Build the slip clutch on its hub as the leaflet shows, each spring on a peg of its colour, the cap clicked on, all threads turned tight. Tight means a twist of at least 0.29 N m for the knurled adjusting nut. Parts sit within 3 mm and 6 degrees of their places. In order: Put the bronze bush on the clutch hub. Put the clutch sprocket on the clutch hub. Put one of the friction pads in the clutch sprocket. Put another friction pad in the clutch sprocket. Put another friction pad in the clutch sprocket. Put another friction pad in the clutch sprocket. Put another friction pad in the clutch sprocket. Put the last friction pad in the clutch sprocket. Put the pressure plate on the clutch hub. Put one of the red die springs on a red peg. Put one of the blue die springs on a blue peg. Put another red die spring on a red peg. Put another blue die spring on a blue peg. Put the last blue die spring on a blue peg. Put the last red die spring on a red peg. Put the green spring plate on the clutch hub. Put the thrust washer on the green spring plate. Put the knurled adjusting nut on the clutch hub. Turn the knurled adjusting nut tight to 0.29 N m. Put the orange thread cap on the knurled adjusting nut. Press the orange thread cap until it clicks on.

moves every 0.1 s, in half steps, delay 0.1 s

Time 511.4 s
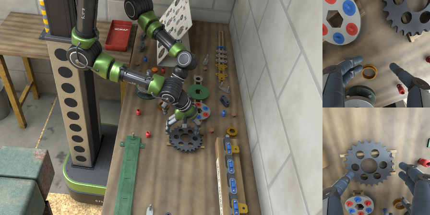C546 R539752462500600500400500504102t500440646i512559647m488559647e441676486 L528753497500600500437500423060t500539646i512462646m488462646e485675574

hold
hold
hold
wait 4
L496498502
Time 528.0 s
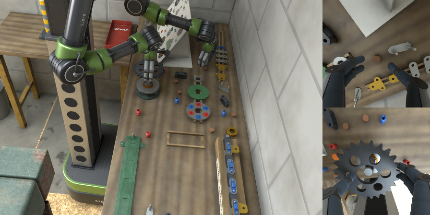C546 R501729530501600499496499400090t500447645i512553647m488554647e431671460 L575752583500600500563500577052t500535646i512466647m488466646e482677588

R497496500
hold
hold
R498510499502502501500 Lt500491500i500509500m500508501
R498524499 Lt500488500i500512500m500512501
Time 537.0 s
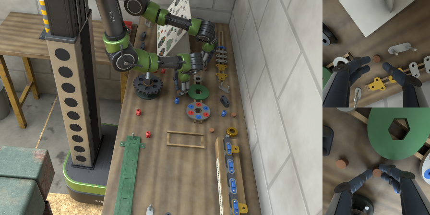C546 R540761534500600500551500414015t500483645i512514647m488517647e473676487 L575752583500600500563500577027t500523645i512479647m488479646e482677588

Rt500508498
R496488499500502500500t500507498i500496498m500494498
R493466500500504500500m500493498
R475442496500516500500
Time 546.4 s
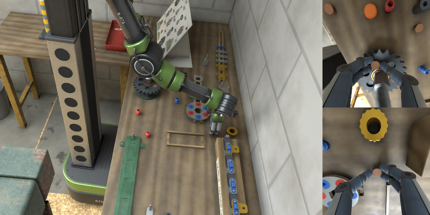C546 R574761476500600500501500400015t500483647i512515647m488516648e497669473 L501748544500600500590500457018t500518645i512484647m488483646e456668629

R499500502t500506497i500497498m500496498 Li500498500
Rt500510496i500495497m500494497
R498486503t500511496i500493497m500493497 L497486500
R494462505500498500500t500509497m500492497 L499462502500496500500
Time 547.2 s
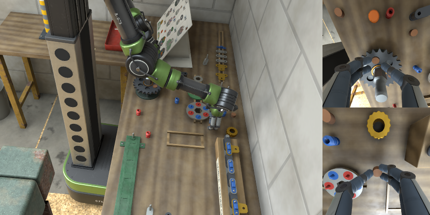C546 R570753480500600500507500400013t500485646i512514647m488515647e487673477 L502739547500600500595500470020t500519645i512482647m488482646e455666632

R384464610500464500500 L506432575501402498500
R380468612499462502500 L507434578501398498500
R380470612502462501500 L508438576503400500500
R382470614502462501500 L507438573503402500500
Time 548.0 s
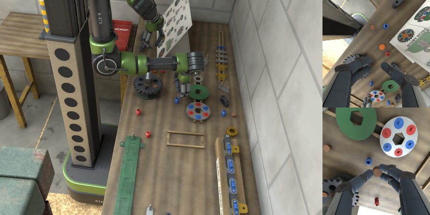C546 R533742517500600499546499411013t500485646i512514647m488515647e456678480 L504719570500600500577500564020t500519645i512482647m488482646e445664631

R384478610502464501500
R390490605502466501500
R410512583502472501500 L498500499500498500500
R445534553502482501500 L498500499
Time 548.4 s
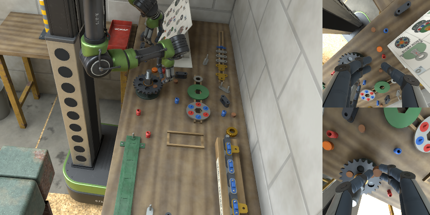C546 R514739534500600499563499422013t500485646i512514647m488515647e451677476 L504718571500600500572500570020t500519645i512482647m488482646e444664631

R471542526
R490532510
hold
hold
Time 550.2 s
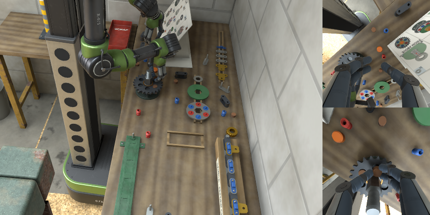C546 R509745539500600499567500426013t500485646i512514647m488515647e452677476 L504718571500600500571500570020t500519645i512482647m488482646e444664631

R499516502503500500500
R500520500
hold
R498508499500500500500
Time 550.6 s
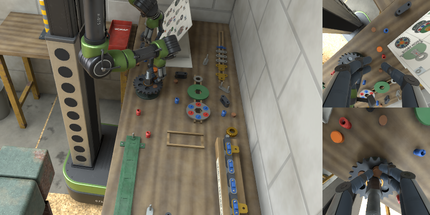C546 R509747539500600500567500426013t500485646i512514646m488515647e452677476 L504718571500600500571500570020t500519645i512482647m488482646e444664631

hold
hold
hold
Rt500506498i500495499m500494498 Lt500503500i500497500m500497500
Rt500502499i500498499m500498499
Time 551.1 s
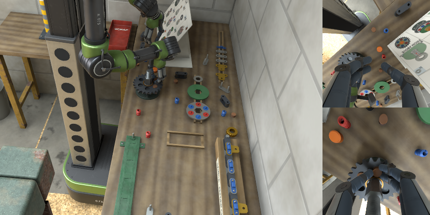C546 R509748539500600500567500426013t500485646i512514646m488515647e452677476 L504718571500600500571500570021t500519645i512482647m488482646e444664631

Rt500499500i500501500m500501500
Rt500498500i500502500m500502500
Rt500497500i500503500m500503500
Rt500497500i500503500m500503500
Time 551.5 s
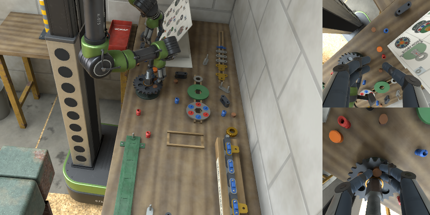C546 R509748539500600500567500426016t500483646i512516647m488517647e452677476 L504718571500600500571500570026t500522645i512479647m488479646e444664631

Rm500503500
Rt500498500m500503500
R500496500
R502476497501498498500
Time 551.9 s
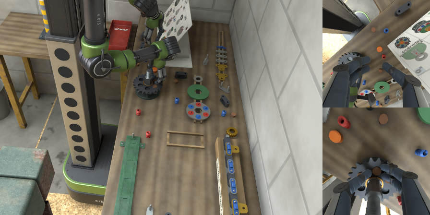C546 R509748539500600500567500426021t500480646i512518647m488519647e452677476 L504718571500600500571500570026t500522645i512479647m488479646e444664631

R509454494502490497500m500499500
R536444479508468489500m500499500
R562446464514444478500 L502500497500502500500
R583460453517426465500 L517506488500510500500
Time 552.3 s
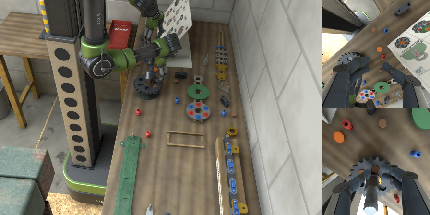C546 R511743538502600502571500429022t500480646i512518647m488520647e452677476 L504718571500600500571500570026t500522645i512479647m488479646e444664631

R593470447514420455500 L536516475500520500500
R595478444507416448500 L561528459500534500500
R598480443498416443500 L582536444500546500500
R601480443486416442500 L599544432501554498500
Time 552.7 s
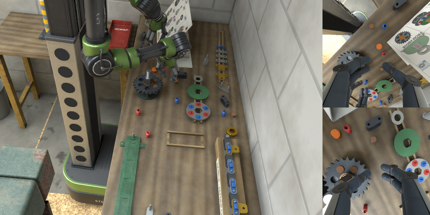C546 R528737530523596516594482470022t500480646i512518647m488519647e453677478 L510721567499600500579500561026t500522645i512479647m488479646e445668623

R603480443475416444500 L607546428501560498500
R608478444465414451500 L607548428500560497500
R612478442454414458500 L603544433498556499500
R615478444446414472500 L585536444498546499500
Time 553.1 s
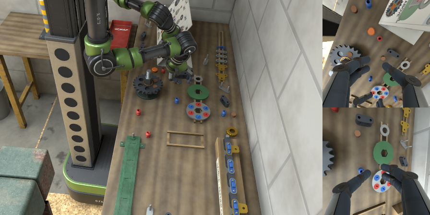C546 R545733520542588521587454518022t500480646i512518647m488519647e458678481 L527728556499600501595500533026t500522645i512479647m488479646e451674609

R615478444441414485500 L564526458498536499500
R617476445440414500500 L536516475
R614474446442414511500
R611474446446414525500 L502502497498504499500
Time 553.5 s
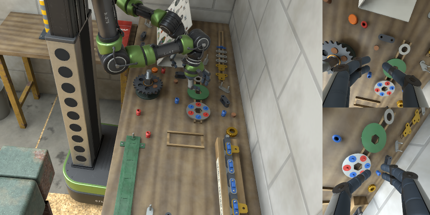C546 R564730511541590514562461568022t500480646i512518647m488519647e474676486 L538733549499600501599500514026t500522645i512479647m488479646e456676603

R609474449452416534500
R609476449461414541500
R607476448470414543500
R605478447477412538500
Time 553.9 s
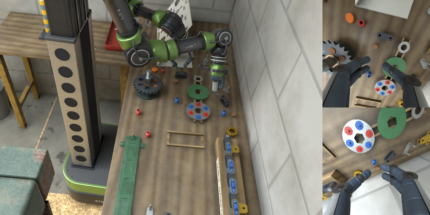C546 R582727503518598505525490596022t500480646i512519647m488519647e496669492 L538733549500600500599500513026t500522645i512479647m488479646e456675604

R600478448483414530500 L498498499
R584480455491426518500
R564484465496442509500
R538490479499464502500
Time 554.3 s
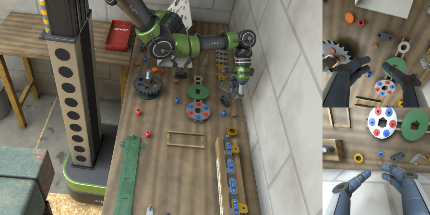C546 R597724494500600500481500598022t500480646i512519647m488519647e510661492 L538733549500600500599500513026t500522645i512479647m488479646e455675604

hold
hold
hold
hold
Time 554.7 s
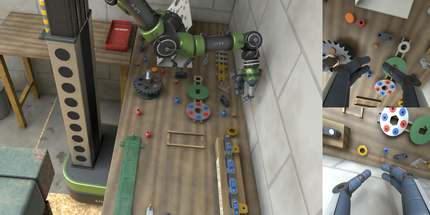C546 R601723492500600500470500595022t500480646i512519647m488519647e511661492 L538733549500600500599500513026t500522645i512479647m488479646e455675604

L498500499
R498508499e502508501 L498508499e501510498
R498522499e502524501 L497524500e501526498
R497542500e503540500 L497544500e501542498
R497558500e503550500 L497560500e501552498
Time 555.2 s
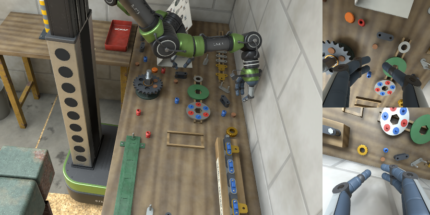C546 R601725492500600500470500595022t500480646i512519647m488519647e511664492 L538735549500600500599500513026t500522645i512479647m488479646e456678604

R497564500e503552500 L498564499e501556498
R498562499e503554500 L498562499e501556498
R498558499e503554500 L498558499e501556498
R498554499e503554500 L498554499e501556498
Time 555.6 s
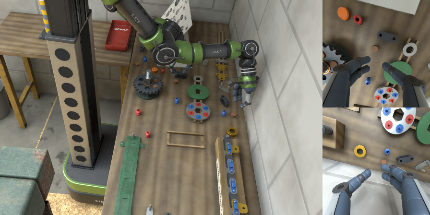C546 R601735492500600500470500595022t500480646i512519647m488519647e511672492 L538745549500600500599500513026t500522645i512479647m488479646e456687603

R497544500e502554501 L497544500e501556498
R497528500e500544500 L497528500e501544498
hold
hold
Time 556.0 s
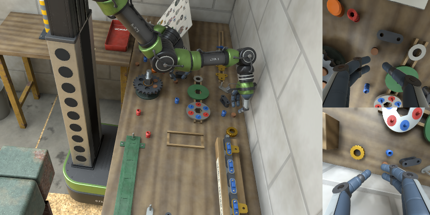C546 R601742493500600500470500595022t500480646i512519647m488519647e511680492 L538752549500600500599500513026t500522645i512479647m488479646e455695604

hold
hold
R501504516500496500500t500498500i500503500m500502500 L497488508501498498500
R504510531500492500500 L494476515501494498500
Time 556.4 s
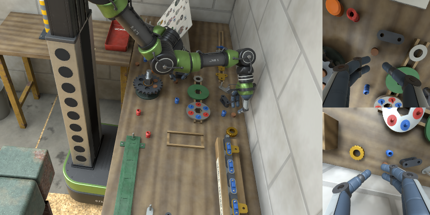C546 R601743493500600500470500595023t500479646i512519647m488520647e511680492 L538752549500600500599500513026t500522645i512479647m488479646e455695604

R506526545500490500500 L492476524501492498500
R506542545500490500500 L490488527500490500500
R503550535 L490508523
R500548517 L493524512
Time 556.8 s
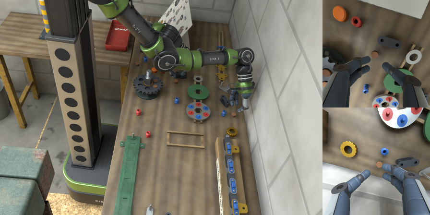C546 R602748500500600500465500594026t500478646i512521647m488521647e513678495 L537750553500600500598500518026t500522645i512479647m488479646e453694605

R498532506 L496522505500498500500
L498514499
hold
hold
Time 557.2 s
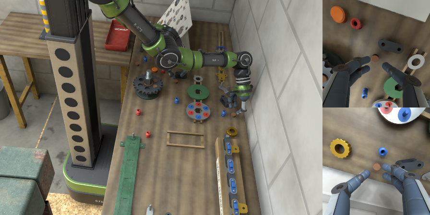C546 R602753501500600500464500593026t500478646i512521647m488521647e514677496 L537753554500600500598500519026t500522645i512479647m488479646e452694605

hold
hold
R498500499
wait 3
L494516501
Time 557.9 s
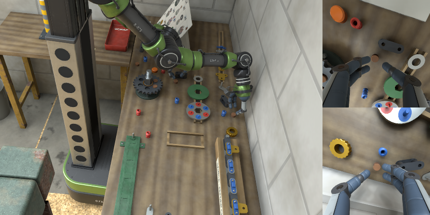C546 R602753501500600500464500593026t500478646i512521647m488521647e514677495 L537753554500600500598500519026t500522645i512479647m488479646e453694605

L494534501
L494546501
L497544500
L497530500
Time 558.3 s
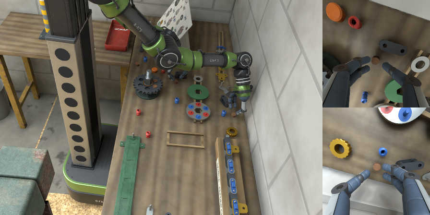C546 R602753501500600500464500593026t500478646i512521647m488521647e514677495 L536758554500600500598500519026t500522645i512479647m488479646e453694605

L497516500
hold
hold
hold
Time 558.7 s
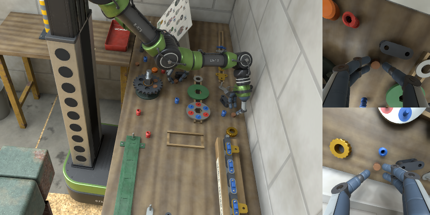C546 R602753501500600500464500593026t500478646i512521647m488521647e514677495 L536761554500600500598500519026t500522645i512479647m488479646e453694605

L498500499t500496500i500505500m500503500
Lt500495500i500506500m500504500
Lt500495500i500506500m500504500
Lt500495500i500506500m500504500
Lt500495500i500506500m500504500
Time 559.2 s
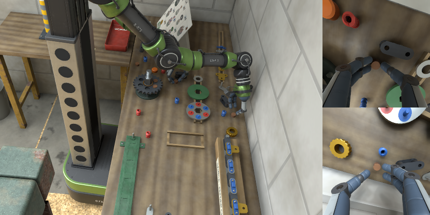C546 R602753501500600500464500593026t500478646i512521647m488521647e514677495 L536761554500600500598500519017t500517645i512484647m488482646e453694605

Lt500500499i500501499m500504500
Lt500497499i500503499m500501500
Lt500494497i500505497m500503498
Lt500491497i500506498m500504498
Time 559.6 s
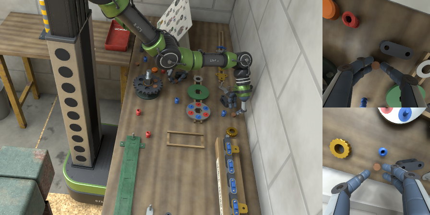C546 R602753501500600500464500593026t500478646i512521647m488521647e514677495 L536761554500600500598500519015t500517645i512486647m488484647e453694605

Lt500494498i500505498
L498494499
L494472498500502500500
L488444493500506500500t500494498i500505498
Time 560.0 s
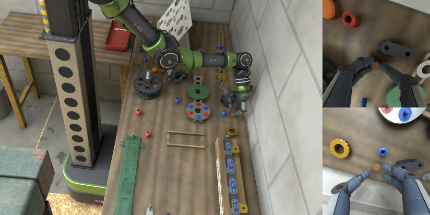C546 R602753501500600500464500593026t500478646i512521647m488521647e514677495 L536761554500600500598500519013t500516645i512486647m488484646e453694605

L464414481500520500500
L437394465500536500500
L412384451500550500500t500493498i500506498m500505498
L395382443500560500500t500492497m500506498
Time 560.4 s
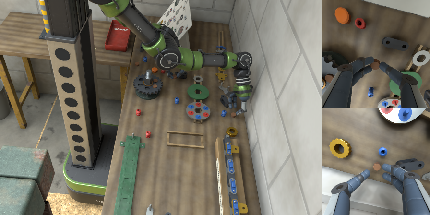C546 R602753501500600500464500593026t500478646i512521647m488521647e514677495 L530747550500600500600500507013t500515645i512486647m488484646e451693611

L390382440500564500500i500507498
L385386436499566502500
L378408433500570503500
L371442428500574503500
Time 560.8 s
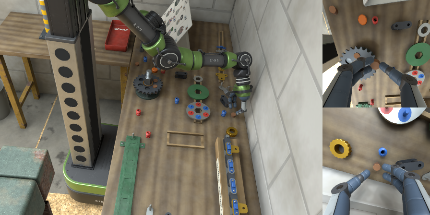C546 R602753501500600500464500593026t500478646i512521647m488521647e514677496 L513728541501600500596499472013t500515645i512486647m488484646e456691620

L379500434500570503500
L399552444499558502500
L434588465499538502500
L463598482
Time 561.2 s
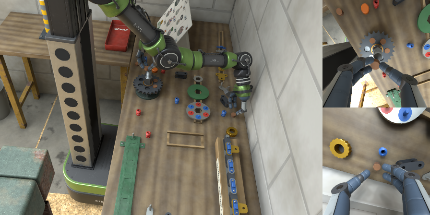C546 R602753501500600500464500593026t500478646i512521647m488521647e514677496 L495728531501600500579499439013t500515645i512486647m488484646e465691624

L485592494
L494580498
L497554498
hold
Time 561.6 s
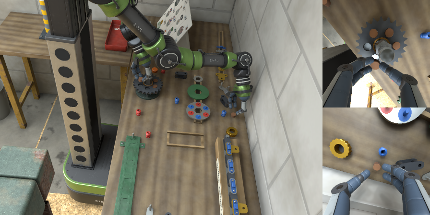C546 R602753501500600500464500593026t500478646i512521647m488521647e514677496 L492743529500600500576500435013t500515645i512486647m488484646e465690626

L498508499500500500500
hold
hold
hold
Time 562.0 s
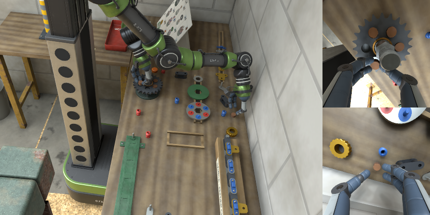C546 R602753501500600500464500593026t500478646i512521647m488521647e514677495 L492745529500600500576500435013t500515645i512486647m488484646e465690626

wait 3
R498516499 L497504500
R500532500 L496508502
R500544500 L496516502
R500544500 L497518500
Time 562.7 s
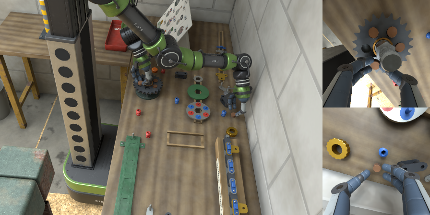C546 R602757501500600500464500593026t500478646i512521647m488521647e516676496 L492746530500600500576500435013t500515645i512486647m488484646e465690626

R497530500
hold
hold
hold
